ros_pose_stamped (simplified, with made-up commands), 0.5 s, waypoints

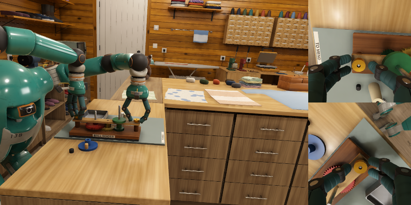R 399 43 968, -1 -1 -100, -92 39 0, 30, tips 0 -24 146, 12 23 147, -12 23 146. L 631 129 967, 0 0 -100, -94 -35 0, 30, tips 0 24 145, 12 -23 146, -12 -23 146. Base. Camera 998 -664 1298, -33 90 -28, 93 36 6
right_pose: {position: {x: 0.3990, y: 0.0435, z: 0.9682}, orientation: {x: 0.551, y: -0.835, z: 0.001, w: 0.004}}
right_gripper: {position: 0.0296}
right_thumb: {thumb_x: 0.0000, thumb_y: -0.0236, thumb_z: 0.1457}
right_index: {index_x: 0.0115, index_y: 0.0232, index_z: 0.1468}
right_middle: {middle_x: -0.0115, middle_y: 0.0229, middle_z: 0.1465}
left_pose: {position: {x: 0.6309, y: 0.1288, z: 0.9673}, orientation: {x: 0.821, y: -0.571, z: 0.001, w: 0.001}}
left_gripper: {position: 0.0301}
left_thumb: {thumb_x: 0.0000, thumb_y: 0.0242, thumb_z: 0.1450}
left_index: {index_x: 0.0115, index_y: -0.0230, index_z: 0.1463}
left_middle: {middle_x: -0.0115, middle_y: -0.0231, middle_z: 0.1461}
base: {forward: 0.0000, left: 0.0000, turn_left: 0.000}

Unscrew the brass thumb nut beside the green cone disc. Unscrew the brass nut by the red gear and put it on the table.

right_pose: {position: {x: 0.3977, y: 0.0426, z: 0.9680}, orientation: {x: 0.270, y: -0.963, z: 0.000, w: 0.002}}
right_gripper: {position: 0.0295}
right_thumb: {thumb_x: 0.0000, thumb_y: -0.0236, thumb_z: 0.1458}
right_middle: {middle_x: -0.0115, middle_y: 0.0228, middle_z: 0.1465}
left_pose: {position: {x: 0.6305, y: 0.1301, z: 0.9674}, orientation: {x: 0.610, y: -0.793, z: 0.002, w: 0.000}}
left_gripper: {position: 0.0303}
left_thumb: {thumb_x: 0.0000, thumb_y: 0.0244, thumb_z: 0.1450}
left_index: {index_x: 0.0115, index_y: -0.0231, index_z: 0.1462}
left_middle: {middle_x: -0.0115, middle_y: -0.0233, middle_z: 0.1461}
base: {forward: 0.0001, left: -0.0002, turn_left: 0.000}
